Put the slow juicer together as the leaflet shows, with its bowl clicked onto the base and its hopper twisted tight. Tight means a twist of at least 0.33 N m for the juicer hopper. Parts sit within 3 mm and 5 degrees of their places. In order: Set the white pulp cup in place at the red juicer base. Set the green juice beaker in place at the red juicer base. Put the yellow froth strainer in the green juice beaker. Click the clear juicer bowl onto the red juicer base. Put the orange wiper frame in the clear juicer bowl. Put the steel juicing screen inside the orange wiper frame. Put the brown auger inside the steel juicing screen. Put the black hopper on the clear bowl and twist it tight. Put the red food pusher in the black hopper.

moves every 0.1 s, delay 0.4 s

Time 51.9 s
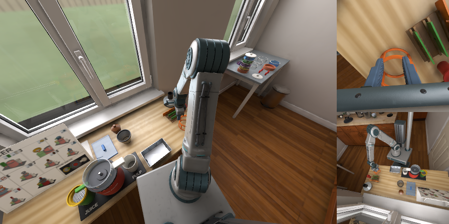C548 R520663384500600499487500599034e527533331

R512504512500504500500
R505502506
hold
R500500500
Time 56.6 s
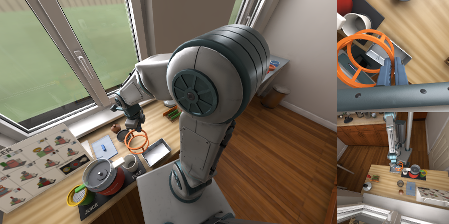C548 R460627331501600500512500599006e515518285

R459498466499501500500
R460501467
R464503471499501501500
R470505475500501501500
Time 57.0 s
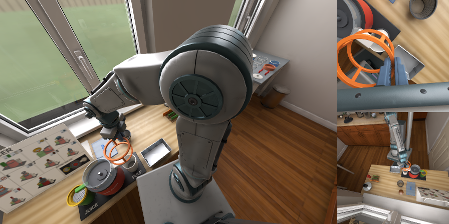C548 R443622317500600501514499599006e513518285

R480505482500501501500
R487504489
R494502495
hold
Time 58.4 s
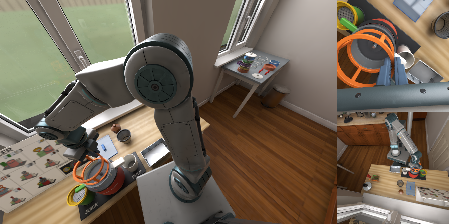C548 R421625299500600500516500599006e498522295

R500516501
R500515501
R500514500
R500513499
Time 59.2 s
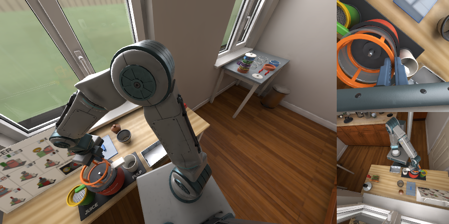C548 R421638299501600500516500599006e490525300

hold
R500500500
hold
hold
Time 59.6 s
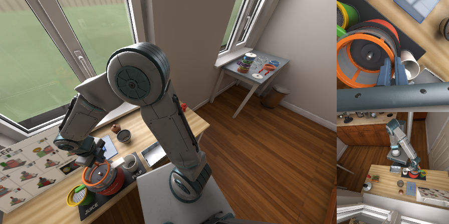C548 R421642299501600500516500599006e488526301

hold
R500500500500500500514
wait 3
R500497501
R501490502500500501500
R501484507500501501513
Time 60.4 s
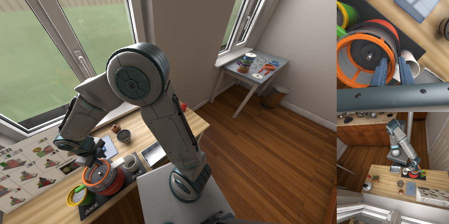C548 R421642299501600500516500599020e488526301

R502483520
R501487534500500500517
R501491546500501500500
R503500550500501500515
R502515549500501500500
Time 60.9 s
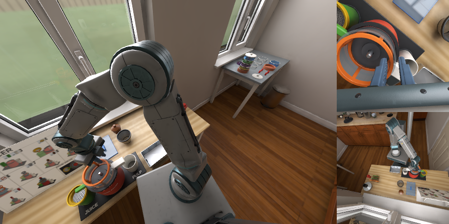C548 R421638300500600500517500599032e491525300

R502528544500501500516
R501535540
R502538538501501500515
R502540537501501500500
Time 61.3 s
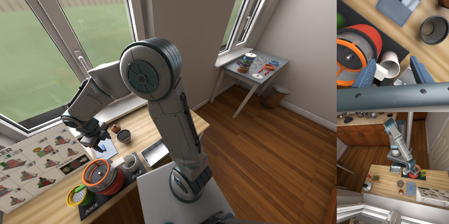C548 R422634318500600500518500598064e493526305

R502539534500501500511
R502534529500501500500
R501527524501501500504
R500518517
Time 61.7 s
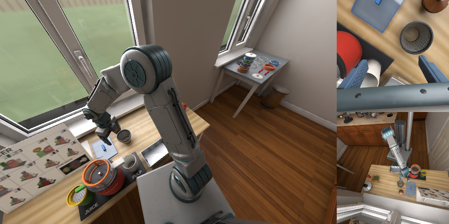C548 R422648336500600500519500598095e487533318

R500511510
hold
hold
hold
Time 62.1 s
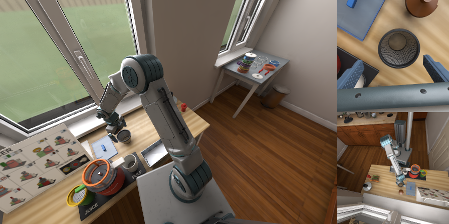C548 R423663348500600500520500598110e481542328

hold
R500507500
R500514500
R500518500
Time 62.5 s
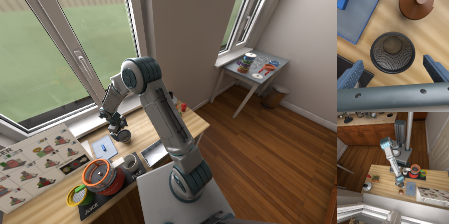C548 R423666351500600500520500598110e480544330

R500517500
R500514500
R500509500
R500504500
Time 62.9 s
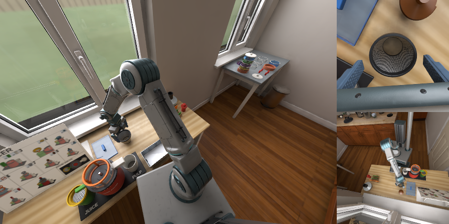C548 R423670351500600500520500598110e479545331

hold
hold
R501500501500500500481
hold
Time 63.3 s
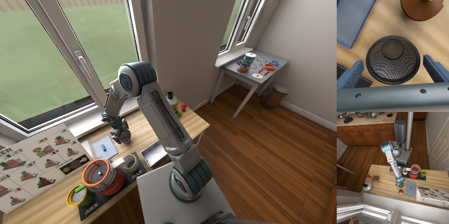C548 R423675351500600500520500598110e476549333

R500500500
hold
hold
R500500500499500500492
hold
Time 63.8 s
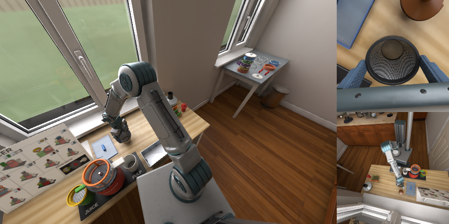C548 R423675351500600500520500598096e476549333

hold
hold
R500488499
R500475497
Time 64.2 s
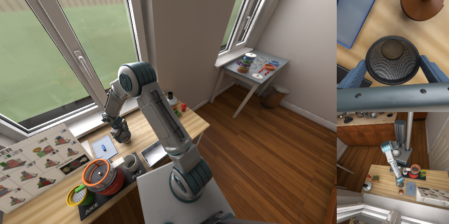C548 R423675351500600500520500598096e476549333

R500462491
R499454484
R499450478
R499451475
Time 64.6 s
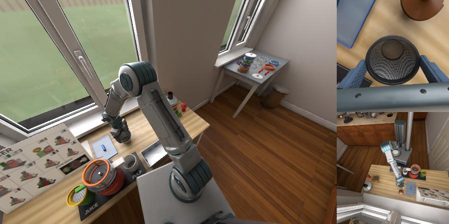C548 R423674351500600500520500598096e477548332

R499452473
R499453471500500500500
R499454470
R498455469
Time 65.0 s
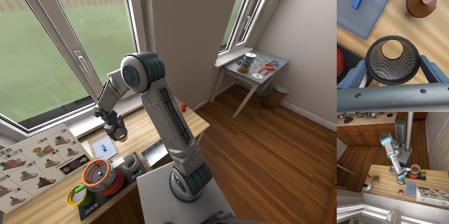C548 R423655345500600500520500598096e484537324

R498458466
R498462462
R497469456
R497478452
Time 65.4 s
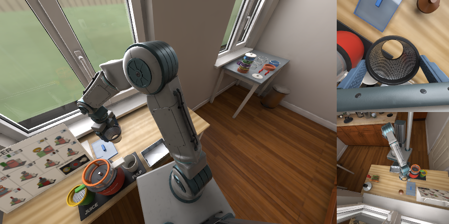C548 R422635333500600500520500598096e493528311

R497489448
R497498447
R497504453
R497506461
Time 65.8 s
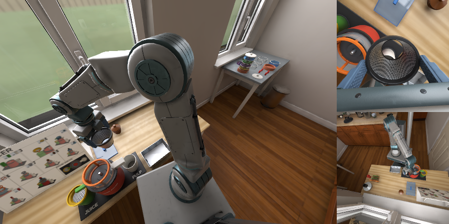C548 R421618316500600500520500598096e499522299

R498506472
R499504482
R500502491
hold
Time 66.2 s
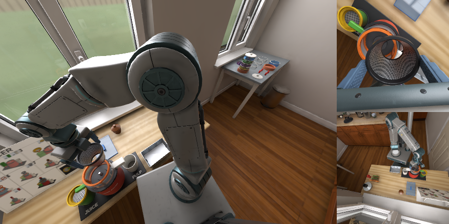C548 R420616295500600501520499598096e500521292

hold
hold
R499506501
R499513501501500500500
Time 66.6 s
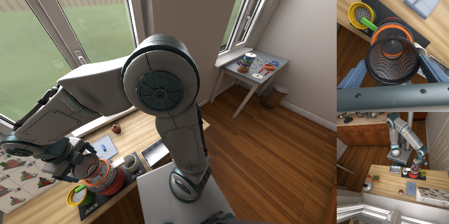C548 R420618286501600500520499598096e498521291

R499517501
R500517500
R500517500
R500518501
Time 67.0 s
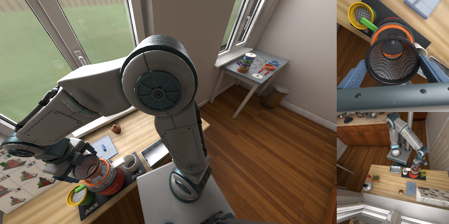C548 R419620286500600500520500598096e498521291

R501518500e491504509
R500517500
R500516500
R500516500
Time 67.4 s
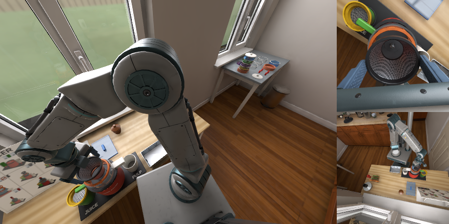C548 R419628286501600501520499598096e494523293

R500513500
R500510500
hold
R501501500
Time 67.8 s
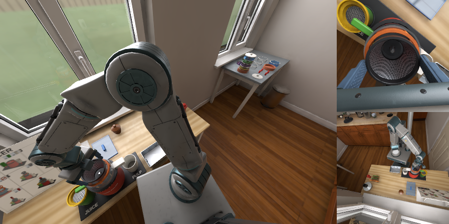C548 R419636286501600501520499598096e490525296

hold
hold
R500500500500500500512
hold
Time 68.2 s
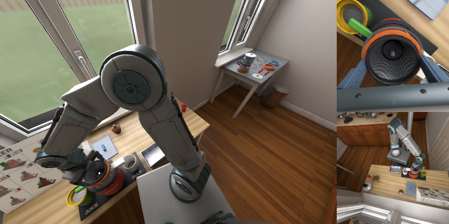C548 R419639286500600501520499598096e487526298

hold
hold
R500499500
R500492501
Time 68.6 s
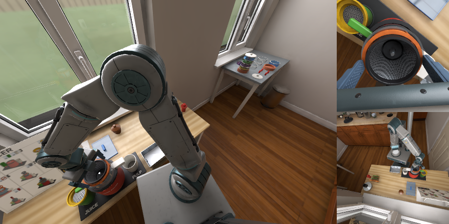C548 R419639286500600501520499598108e487526298

R499484505499500500493
R496483518
R493486533500500500488
R490490544500500500500
R489494551500500500492
R488500554
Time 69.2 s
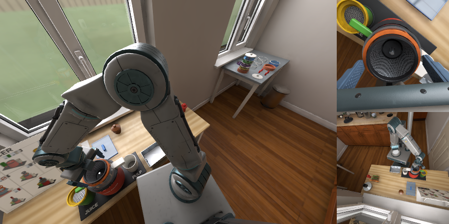C548 R419636287500600501520499598106e489525297

R488506554500500500491
R489514552
R491520551501500500492
R491524549
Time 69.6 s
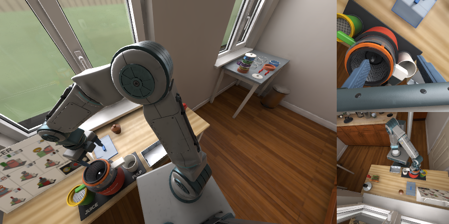C548 R415631304500600500520500598086e490526303

R491526548500501501492
R491528547
R491529547501500500492
R491529546
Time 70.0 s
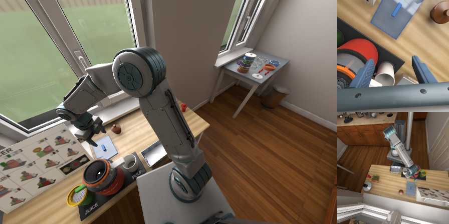C548 R410637326501600500520500598069e484533314

R491528545500500500494e489531529
R493525541
R494522535
R495515524
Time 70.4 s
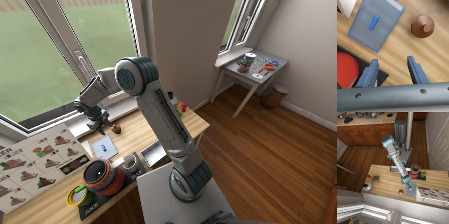C548 R406649347500600500521500598053e478543327

R497510516
R499504508
R500501502501500500497
hold
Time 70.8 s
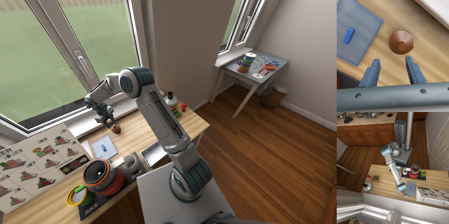C548 R402660365501600499521501598047e473556338

hold
hold
hold
R499508500
